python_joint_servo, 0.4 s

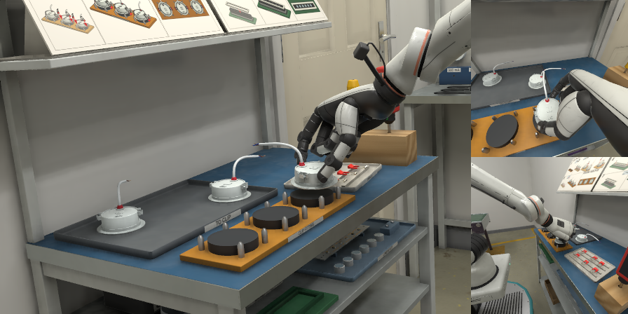R joints 10 -19 138 49 29 -31, 547 56 75, 20 54 -82, 94 -35 0, 43, tips 21 21 176, 21 107 168, 9 64 88, -15 60 80, -31 59 73. Torso joints 288. Base. Camera -223 966 372, 72 -66 -22, -69 -72 -9
arm.servo_j([0.183, -0.336, 2.416, 0.862, 0.509, -0.535])
arm.gripper.move(0.043)
arm.move_thumb(0.021, 0.021, 0.176)
arm.move_index(0.021, 0.107, 0.168)
arm.move_middle(0.009, 0.064, 0.088)
arm.move_ring(-0.015, 0.060, 0.080)
arm.move_little(-0.031, 0.059, 0.073)
torso.move(0.288)
base.move(0.000, 0.000, 0.000)

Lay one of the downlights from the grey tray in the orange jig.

arm.servo_j([0.134, -0.309, 2.394, 0.728, 0.503, -0.379])
arm.gripper.move(0.028)
arm.move_thumb(0.023, 0.040, 0.173)
arm.move_index(0.023, 0.093, 0.165)
arm.move_ring(-0.015, 0.061, 0.079)
